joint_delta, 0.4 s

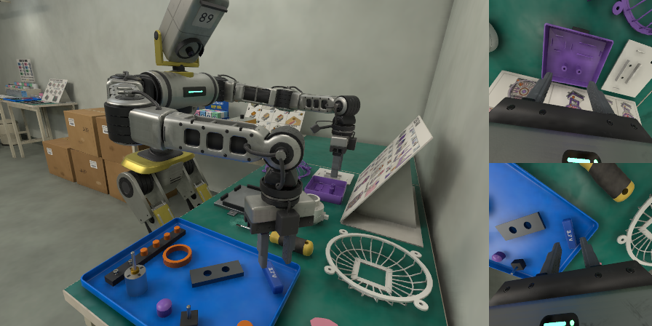R joints 83 38 -86 54 86 -86 -121, 577 -335 63, 0 0 -100, 70 72 0, 36. L joints 84 15 -80 51 -100 93 -143, 590 136 91, 0 0 -100, -4 100 0, 67. Torso joints 326. Base. Camera 710 -695 375, -47 82 -33, 86 50 3

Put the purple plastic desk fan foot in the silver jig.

L458503489498489455502500 B500500500
